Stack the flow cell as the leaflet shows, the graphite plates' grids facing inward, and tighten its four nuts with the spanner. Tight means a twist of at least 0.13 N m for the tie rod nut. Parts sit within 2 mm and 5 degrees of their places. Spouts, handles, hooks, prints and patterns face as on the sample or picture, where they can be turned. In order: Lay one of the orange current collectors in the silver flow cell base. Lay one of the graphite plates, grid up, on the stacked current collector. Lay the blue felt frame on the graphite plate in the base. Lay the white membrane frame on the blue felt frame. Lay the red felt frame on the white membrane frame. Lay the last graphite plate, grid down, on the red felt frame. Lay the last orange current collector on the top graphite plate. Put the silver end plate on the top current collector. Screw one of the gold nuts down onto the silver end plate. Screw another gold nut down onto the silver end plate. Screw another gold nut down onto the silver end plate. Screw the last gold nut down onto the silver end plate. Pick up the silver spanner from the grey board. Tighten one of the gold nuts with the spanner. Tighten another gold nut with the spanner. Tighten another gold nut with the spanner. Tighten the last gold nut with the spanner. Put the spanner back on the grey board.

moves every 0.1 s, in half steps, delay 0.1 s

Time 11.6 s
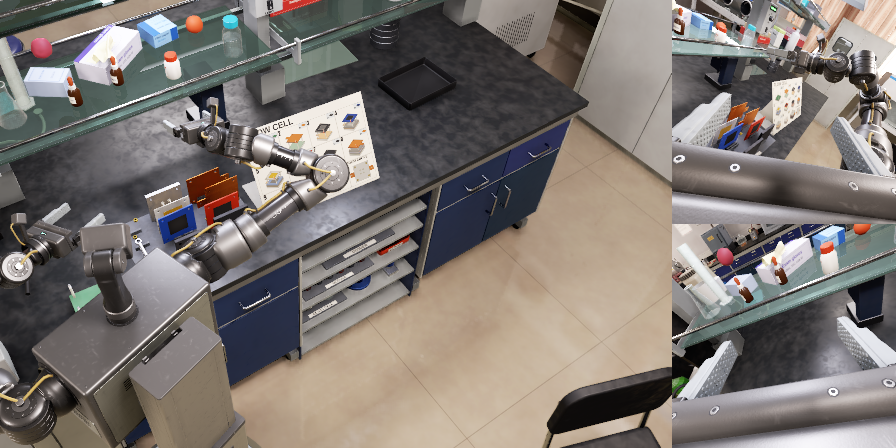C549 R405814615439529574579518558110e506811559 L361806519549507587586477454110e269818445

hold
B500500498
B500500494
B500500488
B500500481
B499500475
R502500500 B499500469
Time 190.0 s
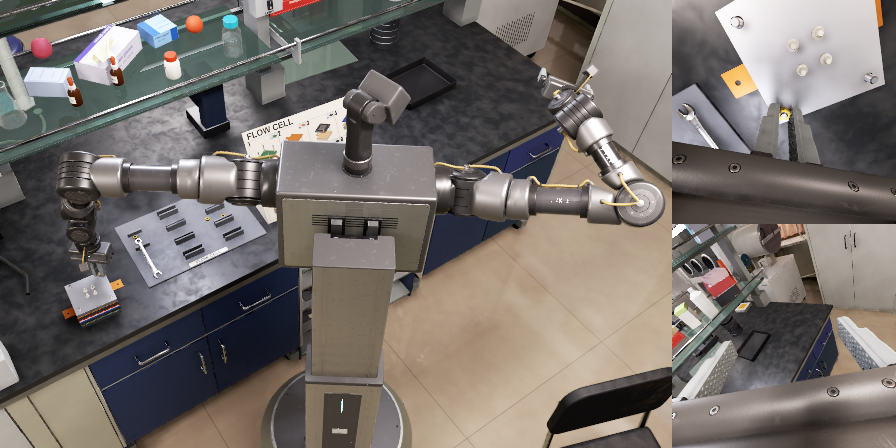C549 R660768609525529592594518469110e675765496 L340909548500600500402500521012e363784526

L502500500500620500500e499500496
L502500502500622500500
L502500502500622500500
L502500500500620500500
L502502500500620498500
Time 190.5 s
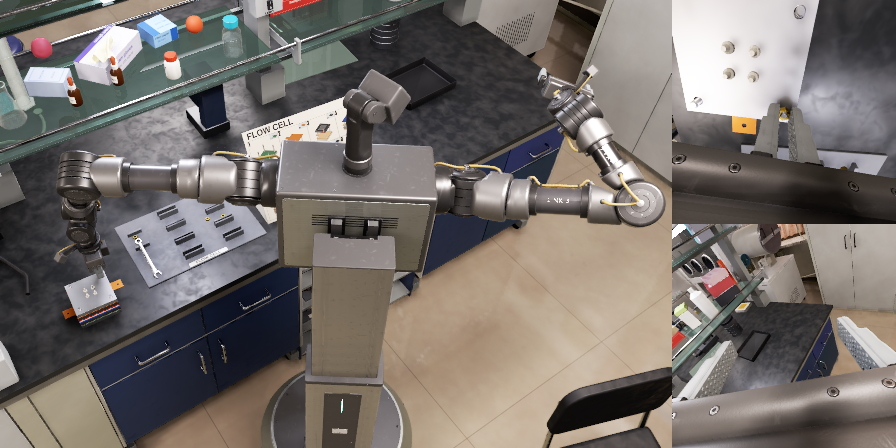C549 R660768609525529593594518469110e675765496 L340909548499600500465500594011e363784526

L502502500500620498500
L502502502500620500500
L502502502500620500500
L502502502500622500500
L502502500500620498500
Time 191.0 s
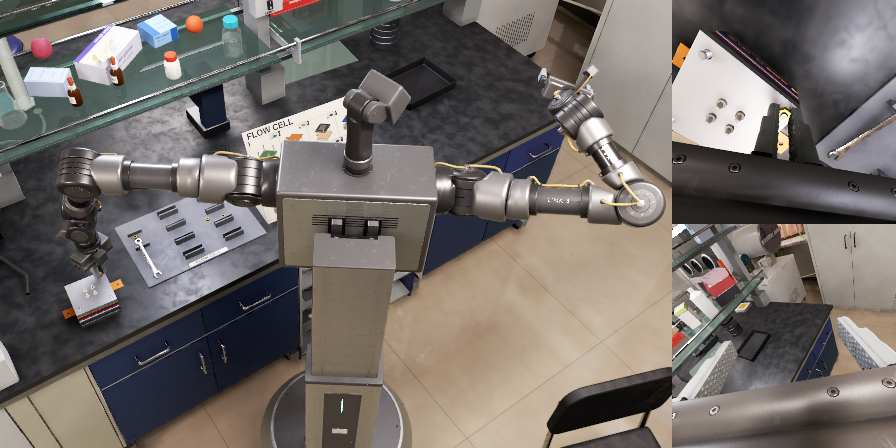C549 R660768609525529593594518469110e675765496 L340909548499600500560501580012e363783528

L502502500500622498500
L502502500500620500500
L502502500502620500500
L502502500500620500500
L502502500500620498500
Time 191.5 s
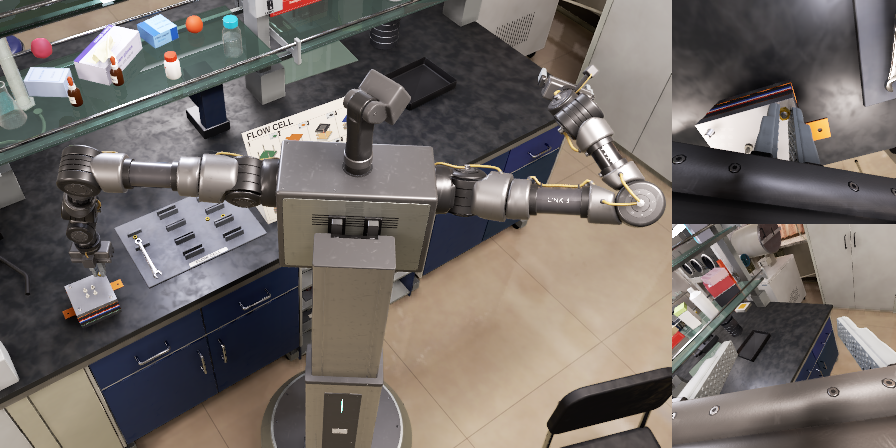C549 R660768609525529592594518469110e675765496 L340909548499600500600501491012e363783529

L502502500500620498500
L502502500500620498500e500504498
L502502500500620500500
L502502500500614500500
L502502500500576500500
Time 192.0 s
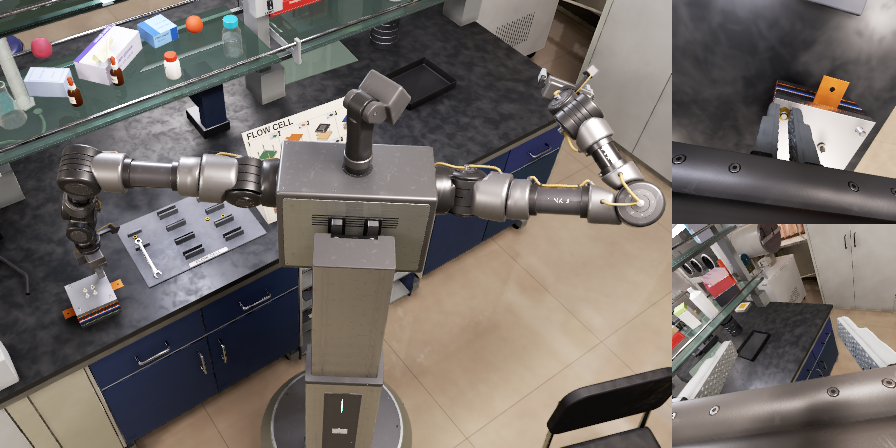C549 R660768609525529592594518469110e675765496 L340909548500600500546500411012e363783530

hold
hold
hold
L502502500500498498509
L502502500500490498500
L502502500500452500500
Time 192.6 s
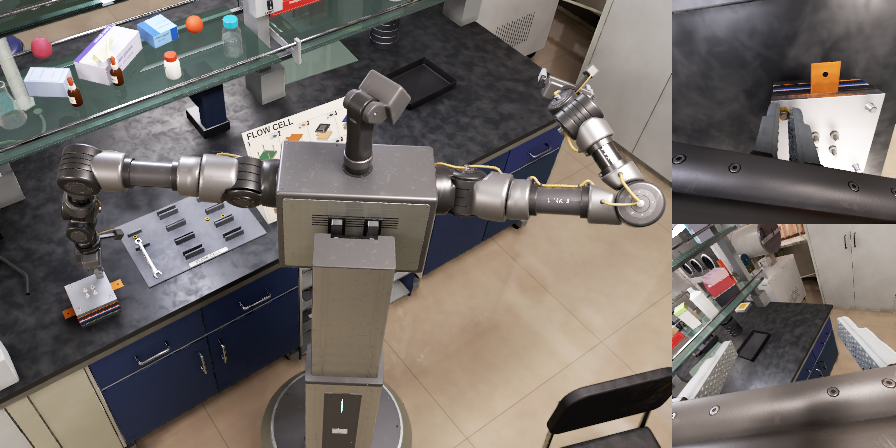C549 R660768609525529592594518469110e675765496 L340909548500600500524500403012e363783530

L500500500500408500500
L500498500500380500500
L500498500500374500500
L500500500500376500500
L500500500500374500500
